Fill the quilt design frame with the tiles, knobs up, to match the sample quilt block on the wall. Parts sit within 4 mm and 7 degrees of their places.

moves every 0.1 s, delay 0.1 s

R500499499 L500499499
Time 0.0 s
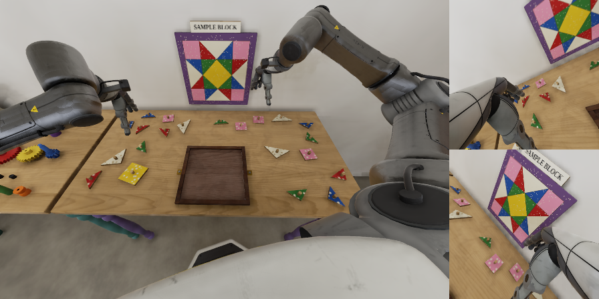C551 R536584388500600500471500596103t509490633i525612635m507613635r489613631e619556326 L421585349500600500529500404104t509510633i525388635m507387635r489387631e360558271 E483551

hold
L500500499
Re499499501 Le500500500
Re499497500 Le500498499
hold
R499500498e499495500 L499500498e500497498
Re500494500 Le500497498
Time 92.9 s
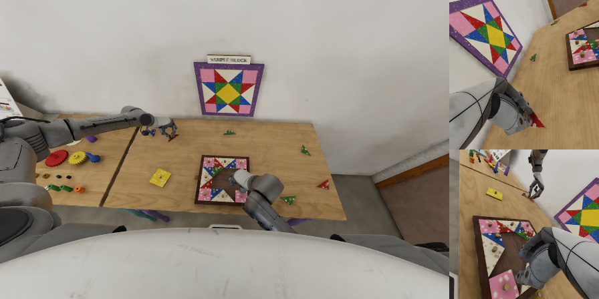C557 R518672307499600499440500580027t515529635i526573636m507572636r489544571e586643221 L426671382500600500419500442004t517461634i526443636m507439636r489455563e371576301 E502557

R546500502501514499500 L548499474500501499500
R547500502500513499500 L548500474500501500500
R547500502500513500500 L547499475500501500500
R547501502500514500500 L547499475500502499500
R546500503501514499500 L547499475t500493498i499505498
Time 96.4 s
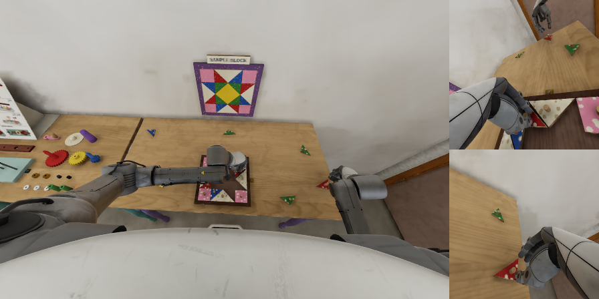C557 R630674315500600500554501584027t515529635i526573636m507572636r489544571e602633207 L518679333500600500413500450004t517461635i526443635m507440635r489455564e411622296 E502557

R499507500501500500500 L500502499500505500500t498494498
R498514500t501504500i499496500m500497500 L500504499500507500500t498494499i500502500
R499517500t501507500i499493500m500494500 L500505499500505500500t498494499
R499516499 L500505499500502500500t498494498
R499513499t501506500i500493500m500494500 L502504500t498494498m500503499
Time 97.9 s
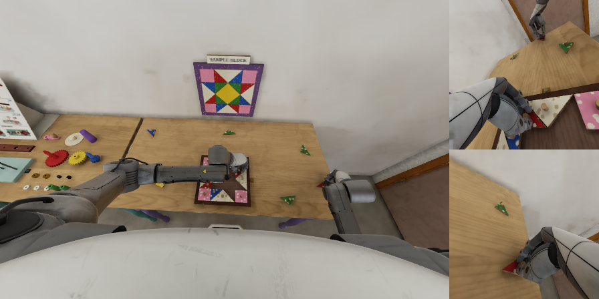C557 R629685315500600500554500584004t517540634i526560636m507561635r489544568e598635207 L519683333500600500410500457014t516466634i526438636m507435635r489455565e413621299 E502557

R498489499500499499500t500507498r500501497 L498484500500498500500t500502500r500500504
R496480499500496499500 L493478503500493500500
R491474499500491500500 L484476507500488500500r500500502
R481474498500486500500t500507498r500501498 L472481513500485500500
R469478497500482500500 L462487518500484500500
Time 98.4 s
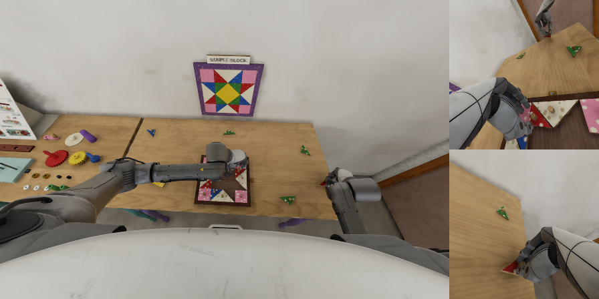C557 R628678315500600500548500588004t517540634i525559636m507561635r489545564e601633205 L516675335500600500414500448027t515471634i526428636m507428635r489456571e410620298 E502557

R457486496500481500500 L455494522500483500500e473496488
R449493495500480501500 L451498524500482500500e473495487
R446498495500480501500 L450500525501482501500
R446499495500480501500 L450501524501483501500
R446500495500480501500 L451501524500483500500
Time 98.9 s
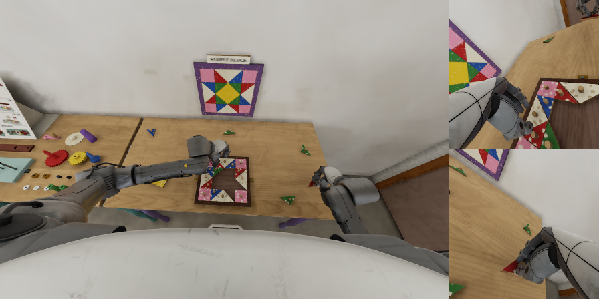C557 R606671313501600500516499599004t517540634i525559636m507561635r489546562e606629201 L494672347500600500434500424027t515471634i526428636m507428635r489456571e397619291 E502557

R446500495500480501500 L451500524500482500500
R446500495500480501500 L452500524501482501500
R446499495500480501500 L451500524501483501500e485494492
R446500495500480501500 L451500524500483501500e486493494
R446500495500480501500 L452500525500483500500e489494494
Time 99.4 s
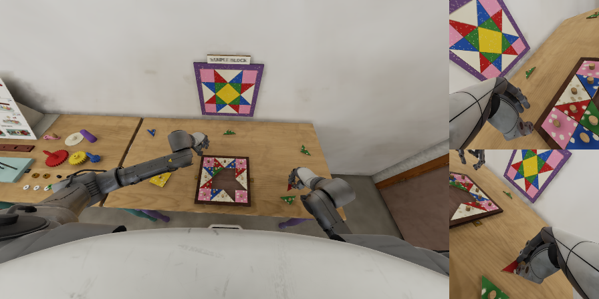C557 R578671311501600501480500598004t517540634i525559636m507561635r489546562e607629202 L468672360500600500462500408027t515471634i526428636m507428635r489456571e387616284 E502557

R446500495499480501500 L452500525500482500500e492495495
R445499496499480501500 L452499524501482501500e493496496
R446499496500480501500 L452500524501483501500e494497498
R446499495500480501500 L451500524501483501500e496497500
R446500495500480501500 L451500524500482501500e498496502
